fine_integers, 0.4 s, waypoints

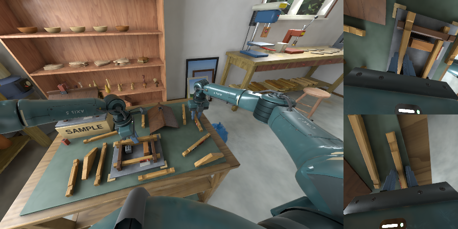R 589 -298 28, 0 0 -100, -10 -100 0, 27. L 484 58 60, 0 -17 -99, -100 0 0, 14. Base. Camera 112 -21 499, 74 -19 -64, -25 -97 0
58885,-29805,2847,31349,-1513,41,2719,48432,5845,6029,21355,-21360,1795,1416,0,0,0

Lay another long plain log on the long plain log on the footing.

58919,-29815,2712,31353,-1583,-15,2719,48427,5836,5891,21359,-21355,1805,918,0,5,-4
